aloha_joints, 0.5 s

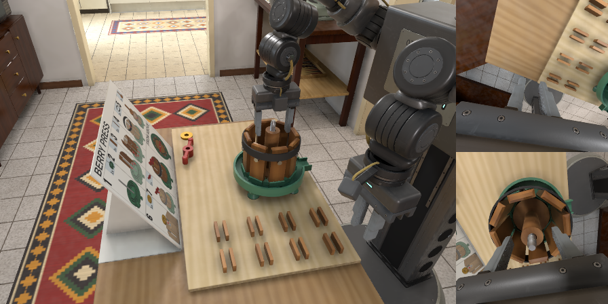R joints 122 15 -118 113 -61 23 106, 469 -116 192, -2 1 -100, -98 18 2, 69. L joints 129 33 -125 116 -65 24 -12, 481 256 217, 0 0 -100, 0 -100 0, 24. Torso joints 651. Base. Camera 850 540 672, -29 -75 -60, -93 36 1
[2.251, 0.570, -2.180, 2.017, -1.141, 0.416, -0.204, 0.22, 2.137, 0.261, -2.051, 1.966, -1.058, 0.400, 1.852, 0.63, 0.651, 0.000, 0.000, 0.000]

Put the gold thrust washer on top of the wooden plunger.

[2.251, 0.568, -2.180, 2.016, -1.141, 0.417, -0.203, 0.22, 2.253, 0.358, -2.112, 1.871, -1.114, 0.543, 1.641, 0.60, 0.651, 0.000, 0.000, 0.000]
